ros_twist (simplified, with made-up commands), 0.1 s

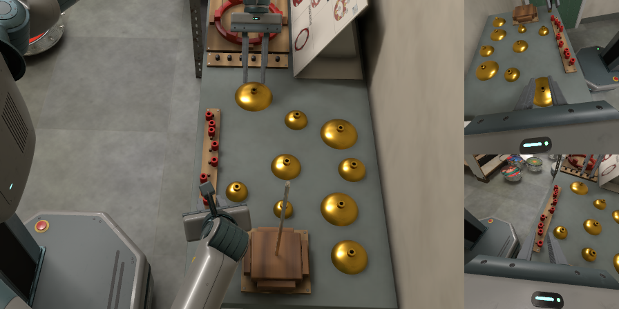R 511 -7 75, -16 69 -71, 97 23 0, 31. L 606 368 73, -1 -71 -71, -100 0 0, 33. Base. Camera 581 -588 1134, -2 56 -83, 100 3 0

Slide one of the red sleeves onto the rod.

right_twist: {linear: {x: 0.003, y: -0.003, z: -0.120}, angular: {x: 0.00, y: 0.00, z: 0.00}}
right_gripper: {position: 0.031}
left_twist: {linear: {x: 0.000, y: 0.000, z: 0.000}, angular: {x: 0.00, y: 0.00, z: 0.00}}
left_gripper: {position: 0.033}
cmd_vel: {linear: {x: 0.000, y: 0.000}, angular: {z: 0.00}}
